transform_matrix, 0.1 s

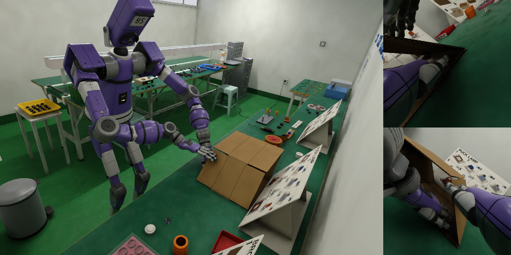R 537 84 857, 33 12 -94, 89 30 35, 31, tips 55 104 74, 27 146 94, 4 153 102, -18 145 97. L 576 136 765, 21 -13 -97, -82 52 -25, 30, tips 55 -103 75, 26 -143 97, 4 -154 101, -18 -145 97. Base. Camera 1043 -669 1522, -53 71 -46, 77 63 8
right matrix: -0.324 0.886 0.332 0.537 0.946 0.303 0.115 0.084 0.002 0.351 -0.936 0.857; gripper: 0.031; thumb: 0.055 0.104 0.074; index: 0.027 0.146 0.094; middle: 0.004 0.153 0.102; ring: -0.018 0.145 0.097
left matrix: -0.532 -0.820 0.210 0.576 -0.846 0.517 -0.129 0.136 -0.003 -0.247 -0.969 0.765; gripper: 0.030; thumb: 0.055 -0.103 0.075; index: 0.026 -0.143 0.097; middle: 0.004 -0.154 0.101; ring: -0.018 -0.145 0.097
base: 0.000 0.000 0.000

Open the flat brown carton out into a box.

right matrix: -0.325 0.888 0.326 0.537 0.946 0.305 0.111 0.087 -0.001 0.344 -0.939 0.853; gripper: 0.029; index: 0.027 0.142 0.098
left matrix: -0.532 -0.825 0.193 0.573 -0.847 0.519 -0.119 0.137 -0.002 -0.226 -0.974 0.762; gripper: 0.026; thumb: 0.056 -0.104 0.075; middle: 0.004 -0.147 0.109
